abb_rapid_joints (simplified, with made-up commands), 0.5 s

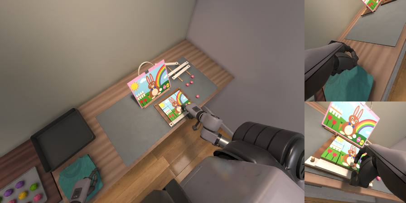R joints -55 23 127 -18 -33 48, 220 -349 72, 12 1 -99, 97 -21 11, 13, tips 15 27 109, 23 66 110, 5 43 74, -11 40 66, -27 37 59. L joints -50 51 133 31 -37 3, 260 329 94, -1 0 -100, -85 53 1, 0, tips 33 -78 94, 26 -110 122, 5 -40 64, -11 -37 58, -27 -36 54. Torso joints 600. Base. Head -39 69. Camera 203 -36 828, 28 -23 -93, -63 -77 0
T_ROB_R: MoveAbsJ [-55.4,22.7,126.8,-18.0,-32.9,48.3], v10, fine, tool0;
T_ROB_R: g_MoveTo 13.1;
T_ROB_R: Set_thumb [15.4,26.6,108.6];
T_ROB_R: Set_index [22.6,66.2,109.5];
T_ROB_R: Set_middle [5.0,43.4,74.0];
T_ROB_R: Set_ring [-11.3,40.1,65.6];
T_ROB_R: Set_little [-27.0,37.3,59.1];
T_ROB_L: MoveAbsJ [-49.5,51.5,132.9,30.5,-37.3,2.9], v10, fine, tool0;
T_ROB_L: g_MoveTo 0.0;
T_ROB_L: Set_thumb [33.0,-78.0,94.3];
T_ROB_L: Set_index [26.4,-110.2,121.7];
T_ROB_L: Set_middle [5.0,-40.4,63.9];
T_ROB_L: Set_ring [-11.2,-37.1,58.4];
T_ROB_L: Set_little [-26.9,-36.4,54.4];
Set_torso [600.3];
Set_base [0.0,0.0,0.0];
Set_head [-39.4,68.7];

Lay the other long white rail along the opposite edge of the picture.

T_ROB_R: MoveAbsJ [-52.1,28.7,126.1,-13.3,-36.9,49.7], v60, fine, tool0;
T_ROB_R: g_MoveTo 19.0;
T_ROB_R: Set_thumb [15.4,22.6,108.6];
T_ROB_R: Set_index [22.6,70.2,109.5];
T_ROB_R: Set_middle [5.0,43.9,73.2];
T_ROB_R: Set_ring [-11.4,40.4,65.1];
T_ROB_R: Set_little [-27.3,37.2,58.4];
T_ROB_L: MoveAbsJ [-49.3,51.3,132.9,30.6,-37.5,2.7], v10, fine, tool0;
T_ROB_L: Set_thumb [32.5,-78.6,93.7];
T_ROB_L: Set_index [26.7,-109.5,121.6];
T_ROB_L: Set_middle [5.0,-40.1,63.8];
T_ROB_L: Set_ring [-11.2,-37.0,58.9];
T_ROB_L: Set_little [-26.7,-36.0,54.9];
